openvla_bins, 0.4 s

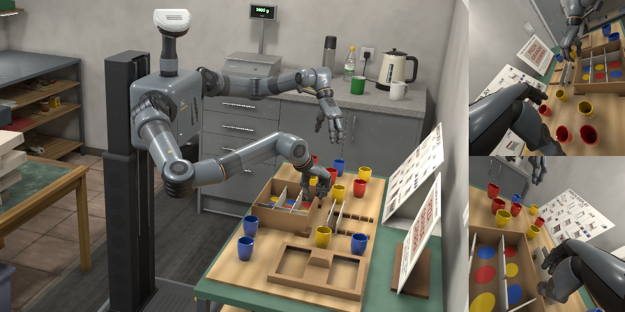R 257 126 1763, -1 91 42, 89 -18 42, 24, tips 17 27 123, 25 67 125, 6 67 124, -13 40 67. L 342 -80 2022, -6 92 38, -44 -36 82, 96, tips 17 13 122, 29 -106 123, 6 -107 125, -13 -40 67. Base. Camera 878, 5 -93 -37

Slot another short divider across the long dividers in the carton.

160 130 128 123 182 153 65 128 128 128 128 128 128 128 128 128 128 128 128 128 128 128 128 128 128 255 128 128 128 128 128 128 128 128 128 128 128 128 128 128 128
